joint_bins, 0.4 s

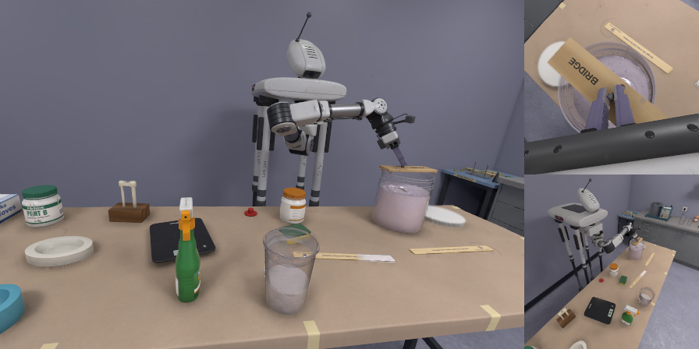R joints 36 109 -66 129 -86 71 48, 586 289 252, 35 46 -81, 80 -59 0, 10. Torso joints 672. Base. Camera 1374 -362 421, -95 15 -28, 14 99 6

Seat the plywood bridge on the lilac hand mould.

128 126 121 132 121 124 131 0 128 128 128 128
